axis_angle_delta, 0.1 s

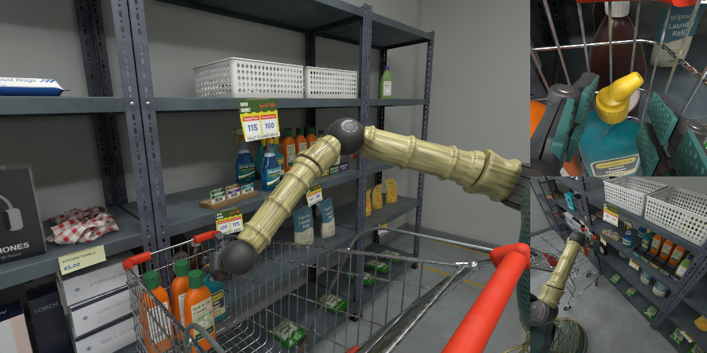R 981 -208 241, 51 -70 -50, -86 -46 -23, 47. Base. Camera 721 644 709, 10 -97 -21, -100 -9 -4

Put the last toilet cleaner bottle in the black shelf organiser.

position: 1.1 -1.4 -0.2; rotation: -0.01 -0.68 0.73 0.2
base: 0.0 0.0 0.0
